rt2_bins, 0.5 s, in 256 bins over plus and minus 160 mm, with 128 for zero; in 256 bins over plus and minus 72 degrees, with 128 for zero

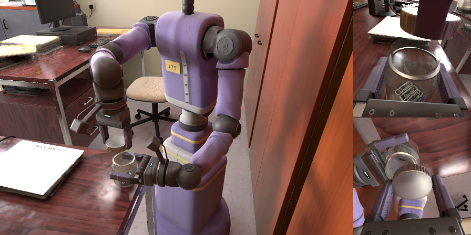R 428 66 117, -1 0 -100, 32 -95 -1, 55. L 432 76 46, 45 -89 1, -89 -45 0, 68. Camera 724 496 474, -67 -55 -50, -63 77 1

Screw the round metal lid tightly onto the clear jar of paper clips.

0 128 141 127 127 128 140 85 128 126 128 128 128 128 0
